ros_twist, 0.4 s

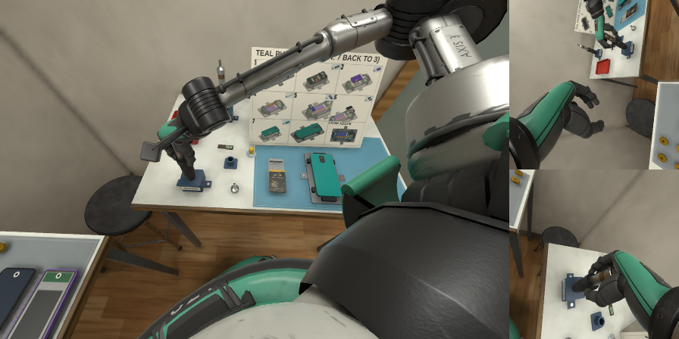R 431 -54 932, 0 0 -100, 91 42 0, 28, tips 16 26 124, 24 69 126, 6 68 125, -10 42 56, -22 41 51. L 458 310 1115, 41 10 -91, -24 97 -1, 32, tips 15 -23 124, 24 -70 125, 6 -71 125, -10 -40 66, -21 -39 59. Base. Head -32 51. Camera 107 -41 1308, 45 -33 -83, -53 -85 5

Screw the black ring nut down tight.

right_twist: {linear: {x: 0.001, y: 0.004, z: 0.001}, angular: {x: 0.03, y: -0.03, z: -1.91}}
right_gripper: {position: 0.013}
right_thumb: {thumb_x: 0.000, thumb_y: 0.000, thumb_z: 0.000}
right_index: {index_x: 0.000, index_y: 0.000, index_z: 0.000}
right_middle: {middle_x: 0.000, middle_y: 0.000, middle_z: 0.000}
right_ring: {ring_x: 0.000, ring_y: 0.000, ring_z: 0.000}
right_little: {little_x: 0.000, little_y: 0.000, little_z: 0.000}
left_twist: {linear: {x: 0.000, y: 0.000, z: 0.000}, angular: {x: 0.00, y: 0.00, z: 0.00}}
left_gripper: {position: 0.033}
left_thumb: {thumb_x: 0.000, thumb_y: 0.000, thumb_z: 0.000}
left_index: {index_x: 0.000, index_y: 0.000, index_z: 0.000}
left_middle: {middle_x: 0.000, middle_y: 0.000, middle_z: 0.000}
left_ring: {ring_x: 0.000, ring_y: 0.000, ring_z: 0.000}
left_little: {little_x: 0.000, little_y: 0.000, little_z: 0.000}
cmd_vel: {linear: {x: 0.000, y: 0.000}, angular: {z: 0.000}}
head: {pan: 0.00, tilt: 0.00}
